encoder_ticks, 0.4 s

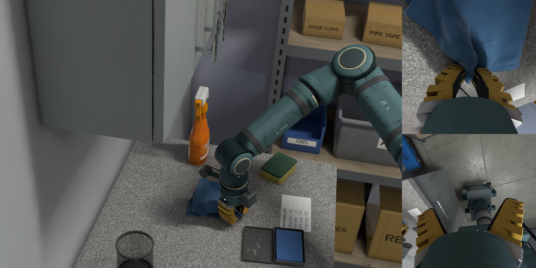R joints -43 37 -10 104 -14 52 44, 459 75 248, 0 0 -100, 0 -100 0, 87. L joints 24 66 -80 112 89 66 -74, 193 596 16, 13 -7 -99, 89 -43 15, 13. Torso joints 185. Camera -905 384 1058, 78 22 -59, 31 -95 5
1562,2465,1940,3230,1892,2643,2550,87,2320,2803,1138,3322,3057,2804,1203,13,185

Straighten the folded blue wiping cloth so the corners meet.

1561,2465,1940,3229,1892,2643,2550,87,2328,2795,1147,3320,3060,2814,1194,6,185
